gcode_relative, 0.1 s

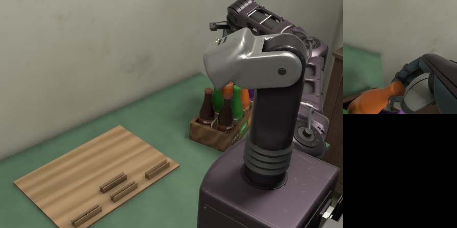R 492 -643 263, 0 -7 -100, 66 -75 6, 15, tips 12 24 104, 21 53 106, 5 52 105, -9 36 47, -18 35 43. Base. Camera -143 476 915, 50 -65 -58, -79 -61 1

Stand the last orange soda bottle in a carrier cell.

G91 G1 X-0.1 Y0.0 Z-9.9 A0.0 B0.0 C0.0 S0.1
